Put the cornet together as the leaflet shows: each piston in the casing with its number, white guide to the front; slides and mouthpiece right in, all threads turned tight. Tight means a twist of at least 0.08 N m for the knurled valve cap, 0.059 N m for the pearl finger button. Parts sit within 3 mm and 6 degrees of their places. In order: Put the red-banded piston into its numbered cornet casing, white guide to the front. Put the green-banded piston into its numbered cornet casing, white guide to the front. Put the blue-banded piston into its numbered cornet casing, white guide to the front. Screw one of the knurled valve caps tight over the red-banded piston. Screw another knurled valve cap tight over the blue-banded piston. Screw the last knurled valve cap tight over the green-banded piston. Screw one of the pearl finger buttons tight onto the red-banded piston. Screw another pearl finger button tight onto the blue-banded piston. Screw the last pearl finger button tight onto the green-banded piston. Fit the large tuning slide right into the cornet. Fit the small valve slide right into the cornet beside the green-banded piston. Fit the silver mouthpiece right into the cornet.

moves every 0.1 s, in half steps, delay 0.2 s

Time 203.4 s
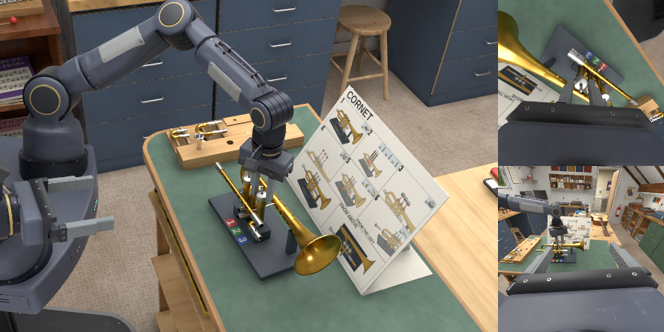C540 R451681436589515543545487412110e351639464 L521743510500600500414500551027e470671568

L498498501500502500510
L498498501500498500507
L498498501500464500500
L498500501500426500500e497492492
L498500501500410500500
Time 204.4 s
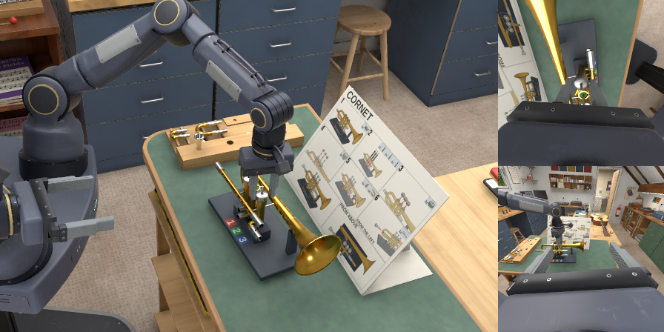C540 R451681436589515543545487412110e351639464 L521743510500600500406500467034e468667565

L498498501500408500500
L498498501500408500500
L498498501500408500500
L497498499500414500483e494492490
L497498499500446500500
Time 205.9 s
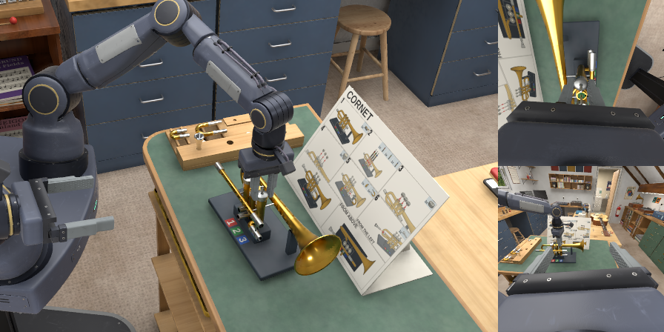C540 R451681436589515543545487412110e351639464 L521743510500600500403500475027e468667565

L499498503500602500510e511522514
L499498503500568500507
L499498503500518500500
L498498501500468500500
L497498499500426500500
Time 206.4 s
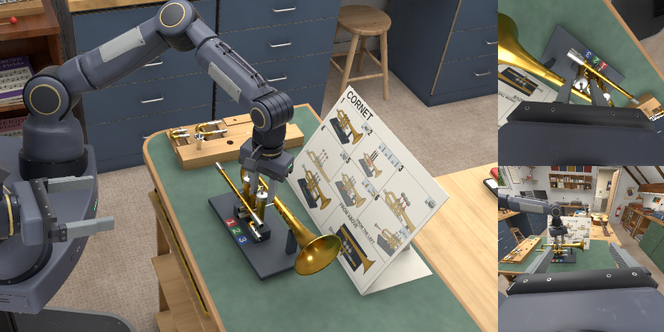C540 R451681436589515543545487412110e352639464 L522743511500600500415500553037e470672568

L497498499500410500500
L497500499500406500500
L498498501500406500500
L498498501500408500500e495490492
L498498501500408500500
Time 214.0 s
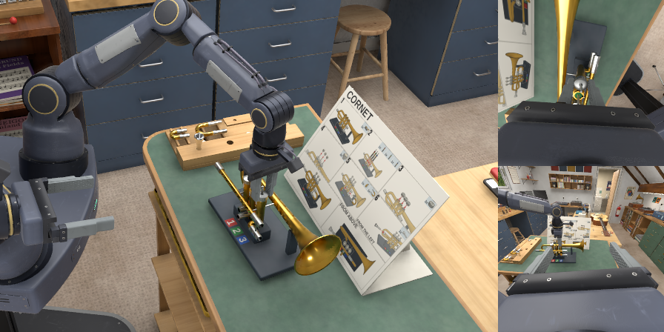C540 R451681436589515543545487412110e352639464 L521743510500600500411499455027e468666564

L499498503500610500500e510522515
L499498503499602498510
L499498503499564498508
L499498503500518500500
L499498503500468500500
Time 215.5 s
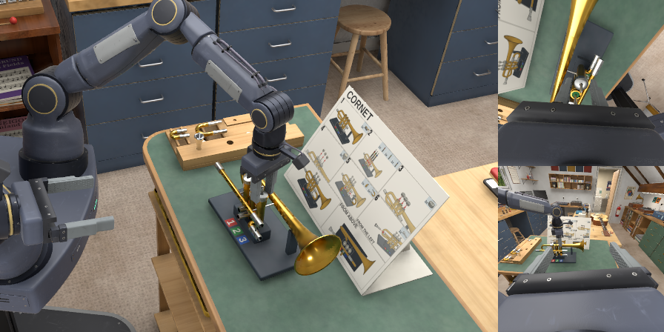C540 R451681436589515543545487412110e352639464 L521743510500600500435500424035e467665563

L498498501500414500483
L498498501500446500500
L498498501500492500500
L498498501500546500500
L498498501500588500500e512516519
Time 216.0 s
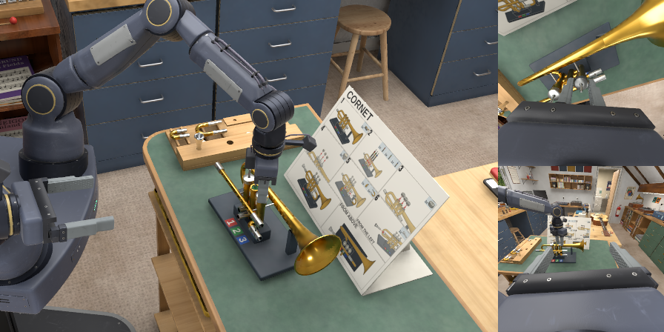C540 R451681436589515543545487412110e351640464 L521743510500600500497500400027e465662560

L498498501499608498500
L498498501499612498500
L498498501500610500500
L499498503500610500500
L499498503500610500500e511522517
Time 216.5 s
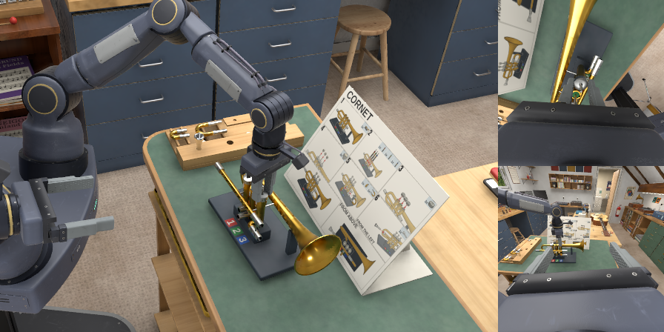C540 R451681436589515543545487412110e352639464 L521743510500600500422500437027e467665564

L499498503500608500500
L499498503500612500500
L499498503499602498510
L499498503499568498507
L499498503500520500500
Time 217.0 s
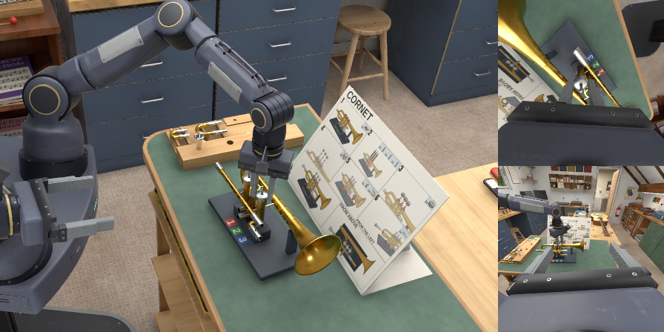C540 R451681436589515543545487412110e352639464 L521743510499600500407500536027e470670567

L498498501500466500500e501500497
L497498499502426499500
L497498499502410499500
L497500499500406500500
L498500501500406500500
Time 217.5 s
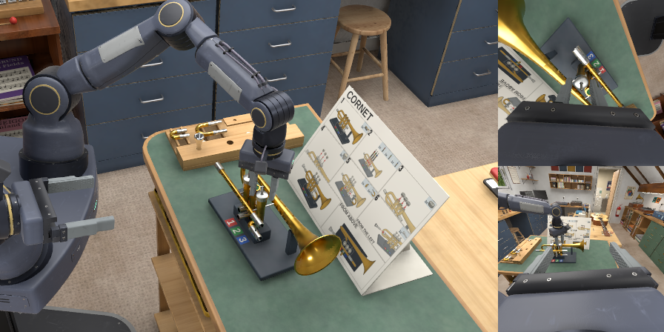C540 R451681436589515543545487412110e351639464 L521743511500600500402500520034e470670568

L498498501499406498500e493488493
L497498499499406498500
L497498499500408500500
L498498501500408500500
L498498501500408500500
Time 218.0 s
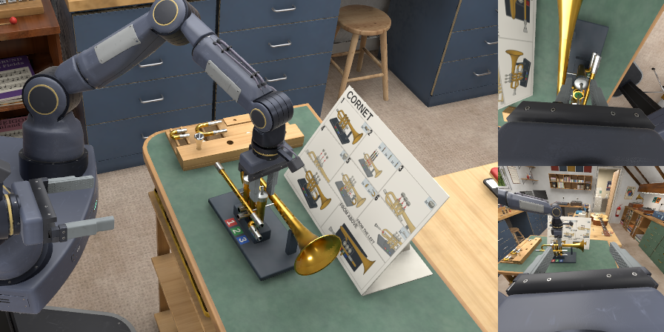C540 R451681436589515543545487412110e351640464 L521743510500600500423500436034e467666564

L498498501500406500500
L497498499500416500484e495492492
L498498501500450500500
L498500501500490500500
L498500501500536500500
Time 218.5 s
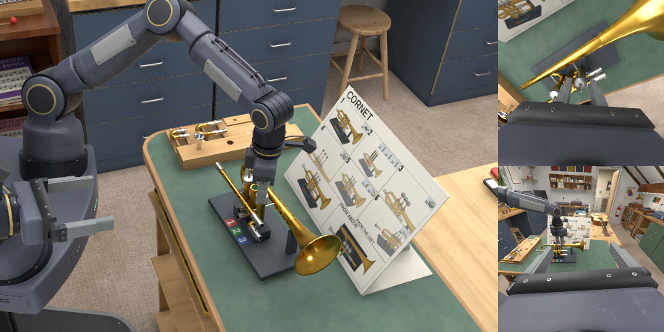C540 R451681436589515543545487412110e351639464 L521743510500600500494500400034e465662560

L497498502500572500500
L497498502498584501500
L497498502500586500500
L497498502500590500500
L497498502500590500500
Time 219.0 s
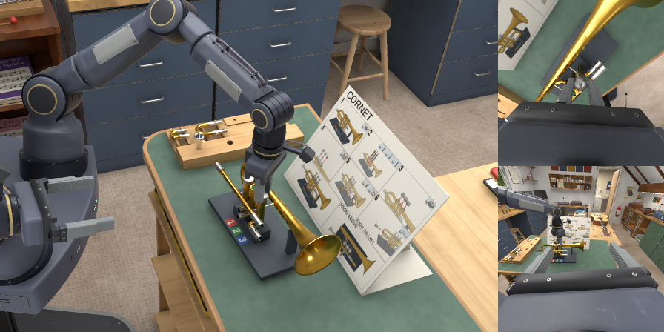C540 R451681436589515543545487412110e351639464 L521743510500600500447500415027e466664562

L499498503500592500500e511520517
L500498500500592500500
L498500501500590500500
L498500501499588498500
L499500503500576500500
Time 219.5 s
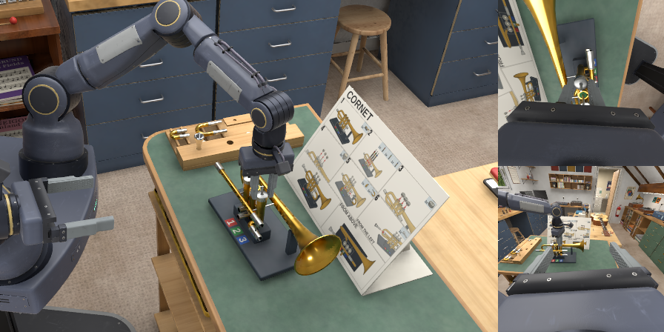C540 R451681436589515543545487412110e351639464 L521743510500600500401500483027e468668566

L498500501500556500500
L499500498500534500500
hold
hold
L498500501499502498510
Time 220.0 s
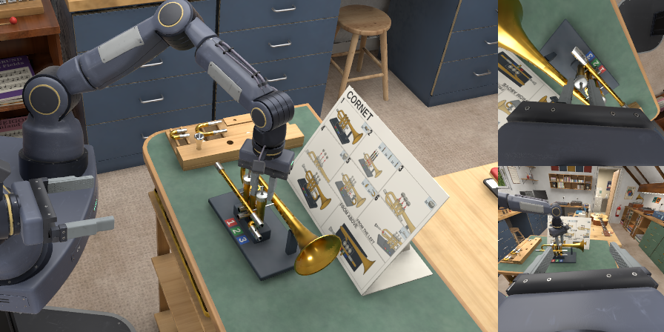C540 R451681436589515543545487412110e352639464 L521743511499600500406499534027e469670567

L498500501499502498507
L498500501500500500500
hold
hold
hold
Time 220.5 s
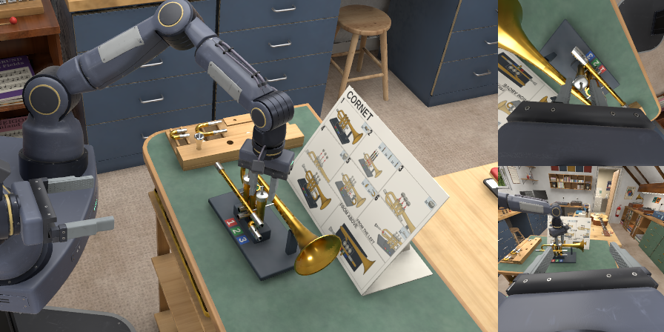C540 R451681436589515543545487412110e352639464 L521743511500600500406500534037e469670568

hold
hold
L497466499
L499432503e488482503
L503418524498494494500
L508424554498488489500
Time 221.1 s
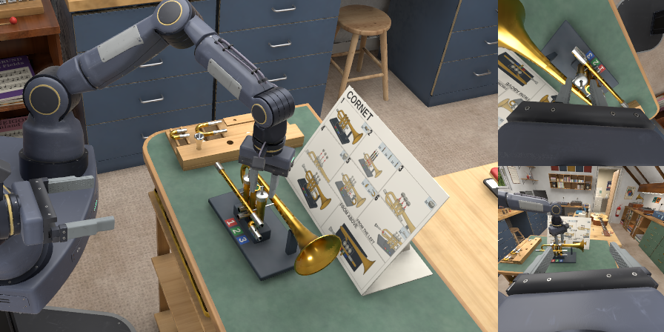C540 R451681436589515543545487412110e351639464 L521738510500600500406500534034e469669567

L515440587494482480500
L520464610491480470503
L522482625493478467500
L523492630496476467500e425470576
L520502625499476477500e442484558
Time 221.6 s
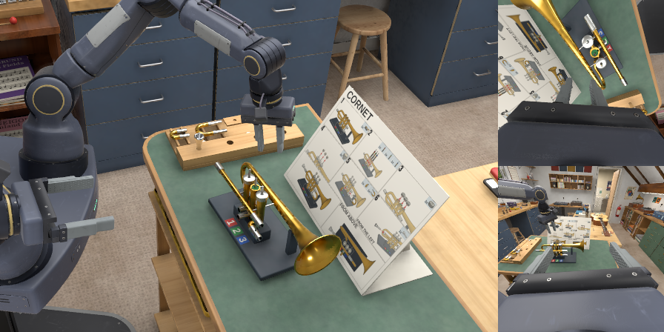C540 R451681436589515543545487412110e352639464 L526723532519598496404519520034e457659581

L520508629500474486500
L517514629500474493500
L515520628501474497500
L516524627502474499500
L516528622502476499500
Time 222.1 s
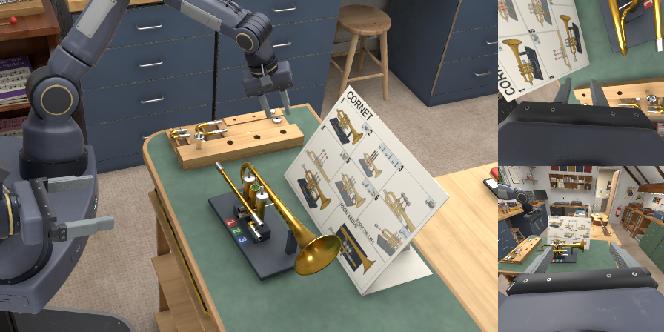C540 R451681436589515543545487412110e352639464 L531725567534594502406534497037e441654596

L512536625501474502500e504528533
L511542618497474507506
L510550617493476516500
L507556609491478527500
L505564598489478531500
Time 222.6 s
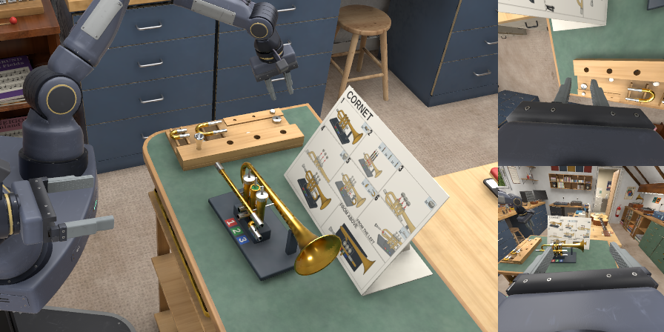C540 R451681437589515543545487412110e352639464 L535735601529595509408530474037e441660604

L502572586487480532500
L500584564490482525500
L501590542493484516500
L499574522497490507500
L497554507
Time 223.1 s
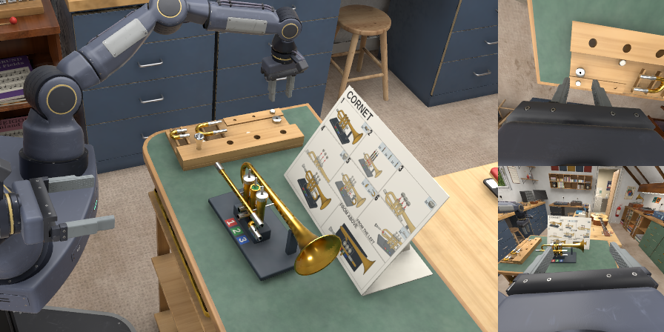C540 R451681437589515543545487412110e352639464 L536756624502600501411502455043e458684607

L498528501
L499508498
hold
hold
hold
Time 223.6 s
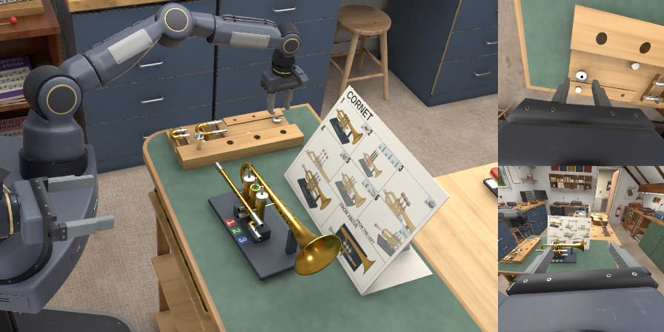C540 R451681437589515543545487412110e351639464 L536767626500600500412500453043e461693607

L497498499
hold
L497506499
L499516498
L499526498
L499528498
L497524499
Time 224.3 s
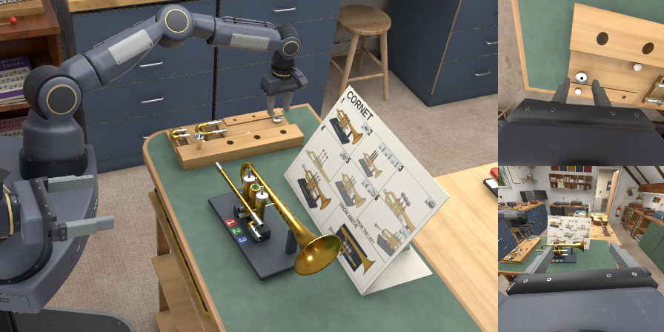C540 R451681437589515543545487412110e352639464 L536770626500600500412500453043e461694607

L497518499
L499512498
L499508498
hold
hold
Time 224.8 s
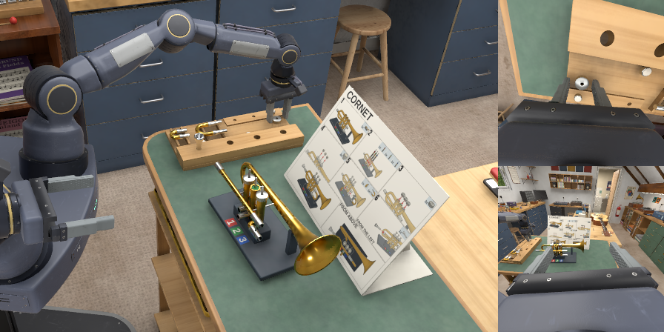C540 R451681437589515543545487412110e352639464 L536776626500600500412500453043e462697607

L499496498500500500475
hold
hold
hold
hold
hold
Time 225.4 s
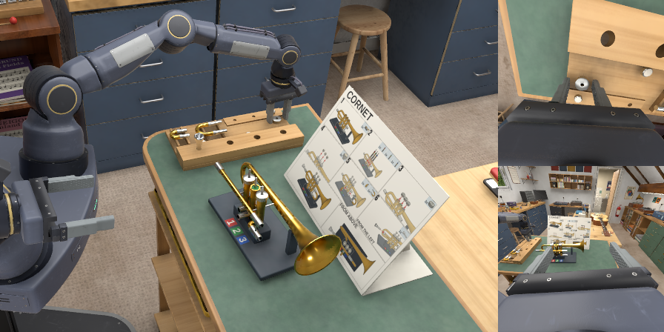C540 R451681437589515543545487412110e352639464 L536776626500600500412500453039e462698607

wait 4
L498498497
hold
L498498497
hold
hold
L497464499e495488503
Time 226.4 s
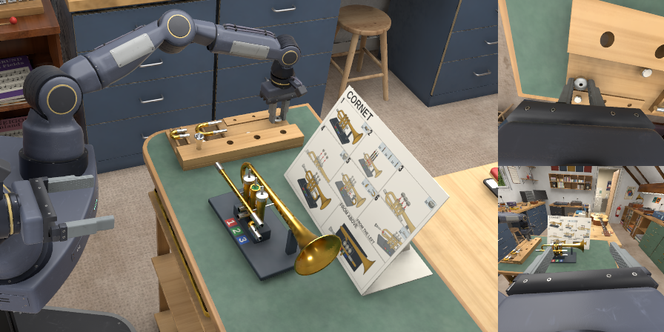C540 R451681437589515543545487412110e352639464 L536776626500600500412500453027e462698607

L498428497502498499500e488466503
L497400488503494493500
L497388473507492484500
L496386455510490475500
L494390435510488468500
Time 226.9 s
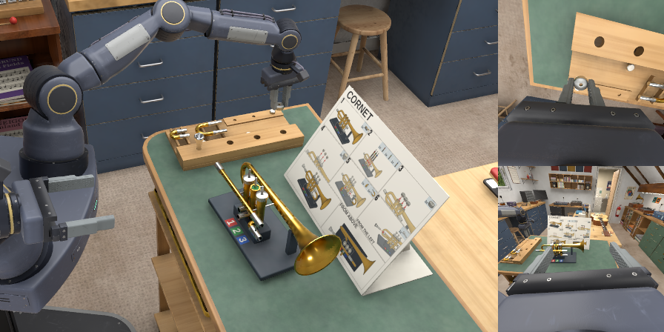C540 R451681437589515543545487412110e351639464 L536760624504600502413504450027e459690608

L491400418507486467500
L488410406504488469500
L485422394496488479500
L481430387490488488500e467452471
L480438382487488494500e480466472
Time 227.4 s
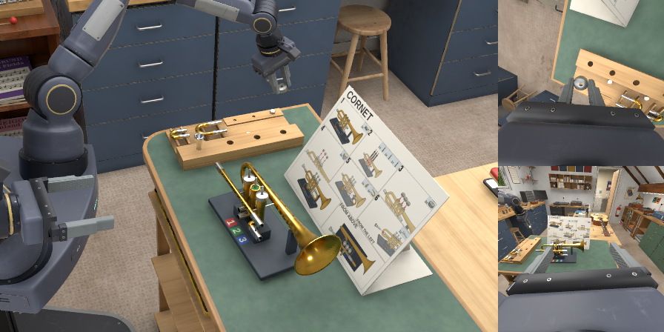C540 R451681437589515543545487412110e352639464 L534733604531594511425532442027e442660604

L478446379487488499500
L478456379487488501500
L477464377485488502500
L476470376485488502500
L473478371485488507500
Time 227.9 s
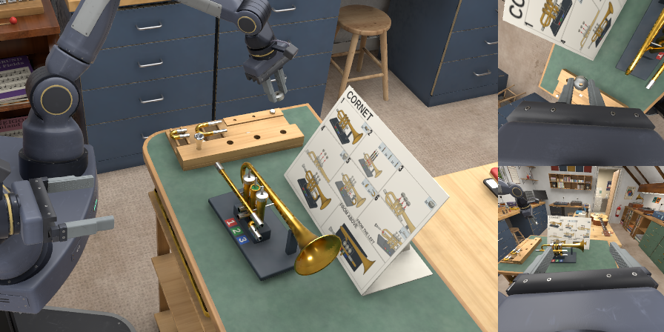C540 R451681436589515543545487412110e352639464 L529718571534594504434527430027e437650595

L474488372488488519500e546510461
L472500373492488529500e566524451
L470518374497488533500e574530437
L468536378500488533500
L475558407502488525500
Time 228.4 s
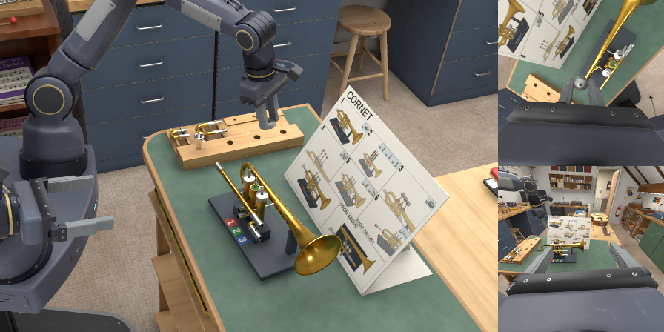C540 R451681436589515543545487412110e351639464 L523715535518598498441509420027e446650584

L482576438502490518500
L489570467
L495552492501498502500
L497526502
hold
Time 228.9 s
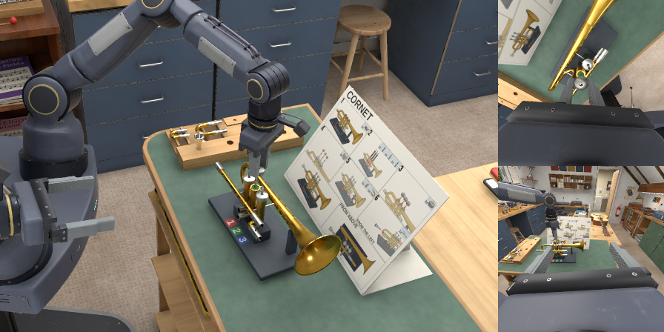C540 R451681436589515543545487412110e352639464 L518732517500600500447500415027e461659569

hold
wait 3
L498500501
hold
hold
L497498502
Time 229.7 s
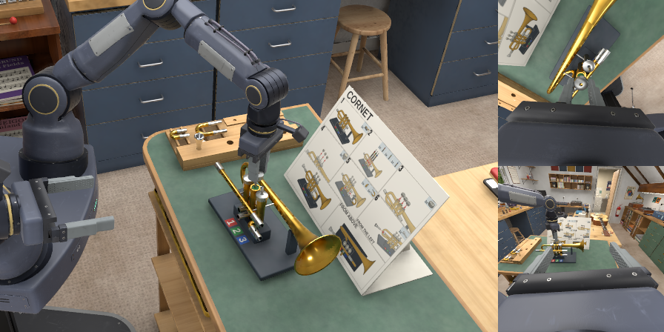C540 R451681436589515543545487412110e352639464 L518734517500600500447500415027e462660569

hold
hold
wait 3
L498502501
L498506501
L497514502
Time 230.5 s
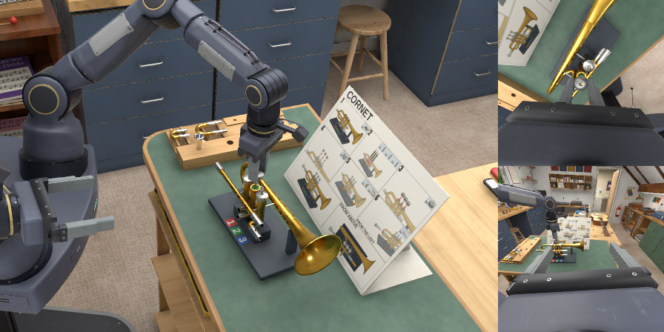C540 R451681436589515543545487412110e352639464 L518734517500600500447500415027e462660569

L496518500
L496522500
L497520502
L497518502
L497514502
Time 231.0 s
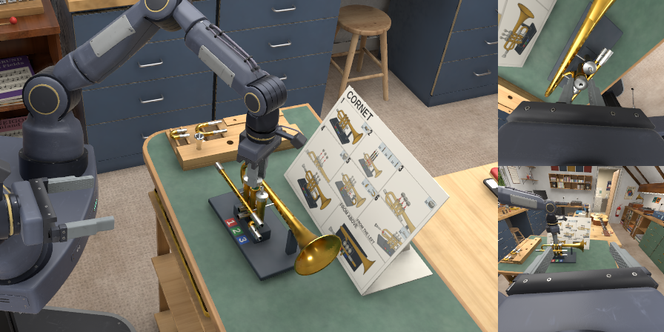C540 R451681436589515543545487412110e352639464 L518739517500600500447500415027e463661569

L497510499
L499506498
hold
L498500501
hold
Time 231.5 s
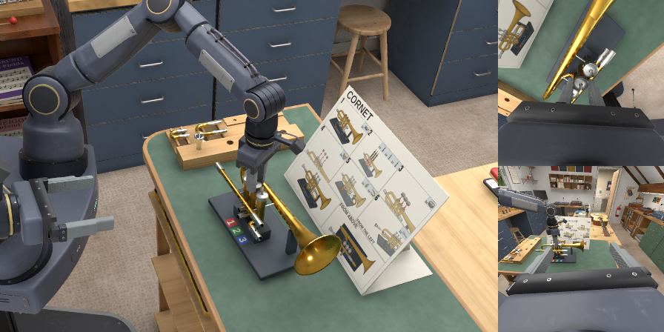C540 R451681436589515543545487412110e352639464 L518742517500600500447500415027e463662570

hold
L498500501500530500500e506512510
L498502501500562500500
L498502501498572501500
L498500501500572500500
L498500501500572500500
L498500501500574500500
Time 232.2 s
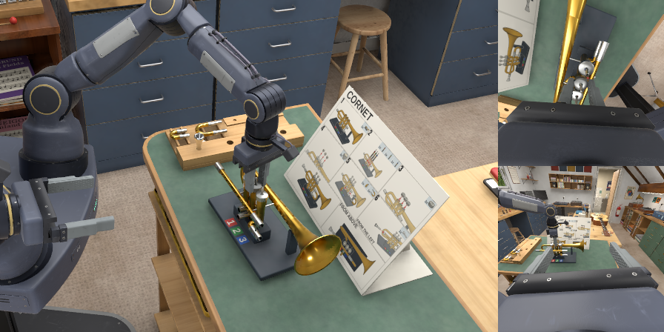C540 R451681436589515543545487412110e352639464 L518743517500600499420499440027e465665572

L498500501499572498500e507516512
L498500501499566498500
L498500501500540500500
L498500501500514500500
hold
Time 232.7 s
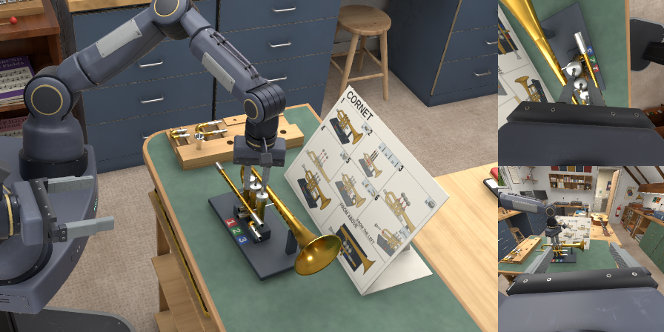C540 R451681436589515543545487412110e352639464 L518743517500600499400500504027e466668575

hold
L498500501500502500510
L498500501502496499507
L498500501502458499500
L498500501500414500500
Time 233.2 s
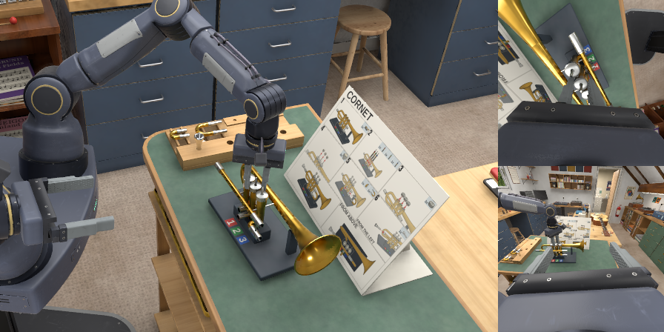C540 R451681436589515543545487412110e352639464 L518743517499600499401499511027e467669575

L498500501500394500500e494484490
L498496501500394500500
L498496501501394497500
L497498499502400499483
L497498499500440500500
